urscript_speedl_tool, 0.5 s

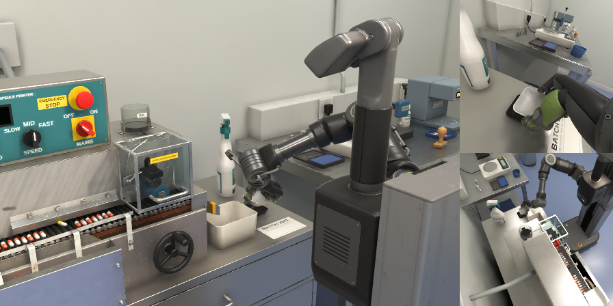R 81 607 1351, -29 88 37, 79 1 61, 45, tips 17 9 113, 16 91 111, 6 49 65, -12 46 59, -25 44 54. Camera 671, 0 33 94, 100 1 0

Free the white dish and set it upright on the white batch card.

speedl(in_tool([-0.014, 0.001, -0.015, 0.00, 0.00, 0.00]), a=5)
rq_move(164)
set_thumb([0.000, 0.000, 0.000])
set_index([0.000, 0.000, 0.000])
set_middle([0.000, 0.000, 0.000])
set_ring([0.000, 0.000, 0.000])
set_little([0.000, 0.000, 0.000])
